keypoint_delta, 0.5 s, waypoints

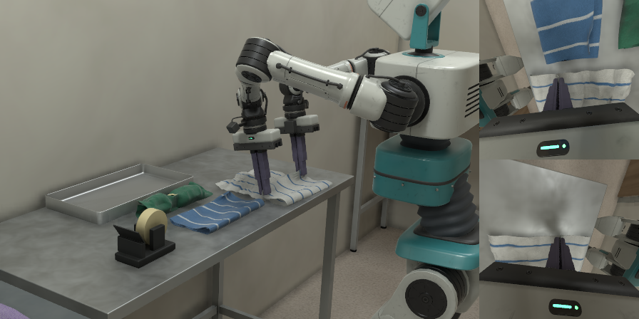R 206 597 1944, 15 98 -14, 81 -21 -55, 2. L 90 599 1763, 19 98 -9, -81 21 55, 3. Base. Camera 1446, 1 28 96, 100 -3 0

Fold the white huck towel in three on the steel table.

R500502499459504528500503501 L501501500460504527499504501 B500500500
